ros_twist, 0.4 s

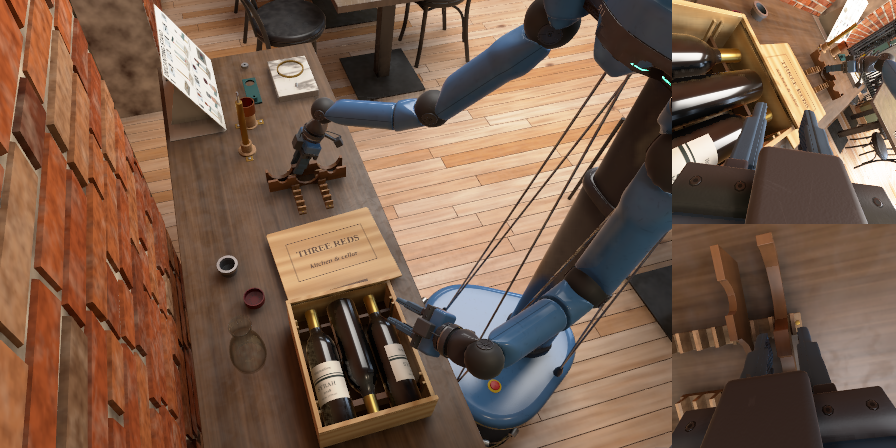R 604 -504 48, 41 1 -91, 0 -100 -1, 29. L 515 151 216, 44 -81 -39, -59 -59 56, 36. Base. Camera 801 655 1264, -16 -59 -79, -96 27 0

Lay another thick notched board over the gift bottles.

right_twist: {linear: {x: 0.002, y: -0.002, z: -0.001}, angular: {x: 0.00, y: 0.00, z: 0.00}}
right_gripper: {position: 0.000}
left_twist: {linear: {x: 0.000, y: 0.000, z: 0.000}, angular: {x: 0.00, y: 0.00, z: 0.00}}
left_gripper: {position: 0.036}
cmd_vel: {linear: {x: 0.000, y: 0.000}, angular: {z: 0.000}}
